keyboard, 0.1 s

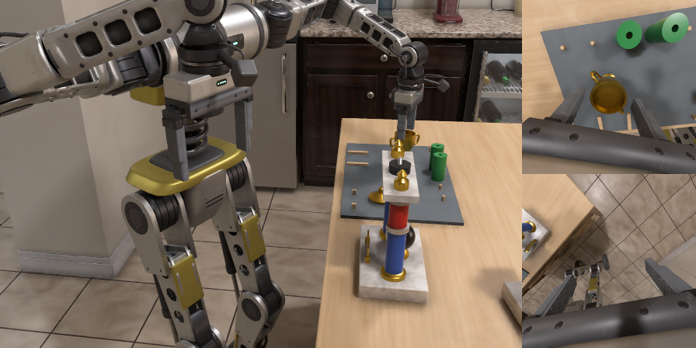R -73 302 676, 0 100 0, -65 0 -76, 110. L 383 563 1397, 0 100 0, -51 0 -86, 74. Camera 668, -1 44 90, 100 3 0

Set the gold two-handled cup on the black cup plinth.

L> f5
